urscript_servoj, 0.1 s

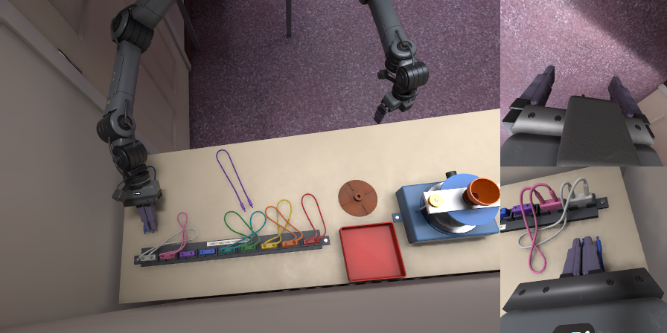R joints -17 56 25 77 -34 -15 -120, 479 -733 798, 72 -25 -64, -33 -95 0, 6. L joints 5 -1 -17 89 6 -94 12, 445 130 629, 0 0 -100, 0 -100 0, 94. Torso joints 340. Base. Camera 790 -454 1638, -37 5 -93, 43 89 -12
servoj([-0.2946, 0.9844, 0.4305, 1.3426, -0.6020, -0.2628, -2.0896]) # right
rq_move(237) # right
servoj([0.0794, -0.0185, -0.3026, 1.5503, 0.1005, -1.6322, 0.2028]) # left
rq_move(0) # left
set_torso([0.340])
set_base([0.000, 0.000, 0.0000])

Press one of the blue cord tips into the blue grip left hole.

servoj([-0.2945, 0.9809, 0.4373, 1.3472, -0.6088, -0.2727, -2.0736]) # right
rq_move(255) # right
servoj([0.0787, -0.0181, -0.3026, 1.5517, 0.1005, -1.6328, 0.2028]) # left
